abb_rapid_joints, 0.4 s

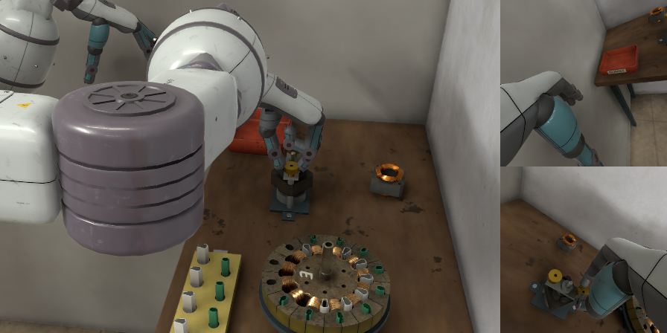R joints 114 38 -98 100 -129 87 -80, 811 -161 105, 0 0 -100, 82 -57 0, 6, tips 22 39 153, 24 77 155, 9 54 80. L joints 48 9 5 128 11 -114 2, 642 263 138, 0 0 -100, -100 0 0, 119, tips 21 14 152, 30 -130 154, 6 -130 154. Torso joints 456. Base. Camera 377 -863 652, 37 74 -56, 89 -45 0
T_ROB_R: MoveAbsJ [114.4,38.2,-98.3,99.6,-129.2,86.8,-80.0], vmax, fine, tool0;
T_ROB_R: g_MoveTo 6.5;
T_ROB_R: Set_thumb [22.3,38.6,152.7];
T_ROB_R: Set_index [23.5,76.8,154.5];
T_ROB_R: Set_middle [9.0,54.3,79.6];
T_ROB_L: MoveAbsJ [48.5,9.5,5.0,128.2,11.4,-114.4,2.2], vmax, fine, tool0;
T_ROB_L: g_MoveTo 119.0;
T_ROB_L: Set_thumb [21.3,13.5,151.9];
T_ROB_L: Set_index [29.9,-129.6,153.6];
T_ROB_L: Set_middle [5.7,-130.1,154.5];
Set_torso [456.5];
Set_base [0.0,0.0,0.0];

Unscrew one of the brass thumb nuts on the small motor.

T_ROB_R: MoveAbsJ [114.3,38.2,-98.3,99.4,-129.1,86.9,-80.1], vmax, fine, tool0;
T_ROB_R: g_MoveTo 9.6;
T_ROB_R: Set_thumb [22.3,36.2,151.9];
T_ROB_R: Set_index [23.5,78.7,154.5];
T_ROB_R: Set_middle [8.9,54.4,79.3];
T_ROB_L: MoveAbsJ [48.5,9.5,4.9,128.2,11.4,-114.4,2.3], vmax, fine, tool0;
Set_base [0.1,0.0,0.0];
